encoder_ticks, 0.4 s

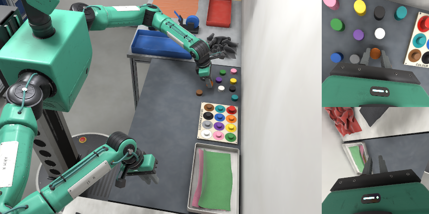R joints 71 75 -74 130 64 -77 -34, 511 -338 152, 42 0 -91, -91 -1 -42, 20. L joints 61 49 -68 96 58 -76 45, 672 302 36, 34 0 -94, 0 -100 1, 31. Torso joints 605. Base. Camera 637 -817 1092, -13 65 -75, 98 19 0
2861,2896,1210,3530,2781,1168,1663,20,2739,2608,1271,3137,2704,1185,2557,31,605,0,0,2048

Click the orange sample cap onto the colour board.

2861,2896,1211,3529,2781,1167,1663,20,2780,2555,1259,3106,2710,1154,2572,25,605,0,0,2048
